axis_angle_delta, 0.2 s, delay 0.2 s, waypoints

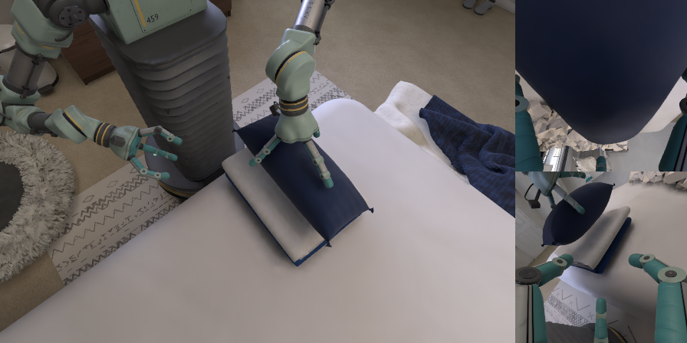R 388 -221 161, 74 58 -35, 10 -60 -79, 92, tips 0 -54 147, 46 26 146, -47 27 146. L 641 5 216, 41 -8 -91, -27 94 -21, 142, tips 0 109 127, 100 -58 124, -96 -55 128. Camera 795 -296 778, -32 33 -89, 66 75 4

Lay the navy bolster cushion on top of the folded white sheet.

right position: 0.0 0.0 0.0; rotation: -0.21 0.96 0.20 0.4; gripper: 9.2; thumb: 0.0 0.1 0.0; index: 0.0 -0.1 0.0; middle: 0.0 0.0 0.0
left position: -0.3 0.1 1.7; rotation: 0.23 -0.61 -0.76 0.1; thumb: 0.0 0.0 -0.1; index: -0.4 0.3 0.4; middle: 0.0 -0.1 0.0
